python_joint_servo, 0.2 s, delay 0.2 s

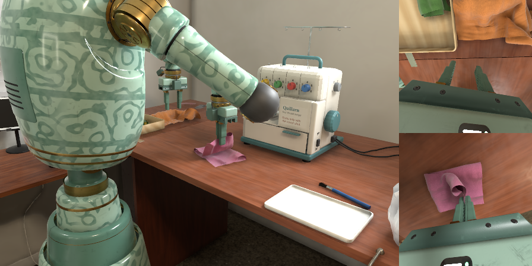R joints 49 42 -64 118 94 -120 118, 389 -180 63, 1 -1 -100, -22 -98 1, 2. L joints 97 37 -112 98 109 -80 -18, 484 188 100, -1 0 -100, 98 -21 -1, 46. Torso joints 317. Base. Camera -355 -870 416, 65 69 -31, 73 -68 0
right.servo_j([0.849, 0.726, -1.111, 2.051, 1.646, -2.094, 2.067])
right.gripper.move(0.002)
left.servo_j([1.694, 0.646, -1.962, 1.708, 1.906, -1.398, -0.313])
left.gripper.move(0.046)
torso.move(0.317)
base.move(0.000, 0.000, 0.000)

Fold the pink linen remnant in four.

right.servo_j([0.774, 0.754, -1.091, 2.022, 1.546, -2.008, 1.964])
right.gripper.move(0.004)
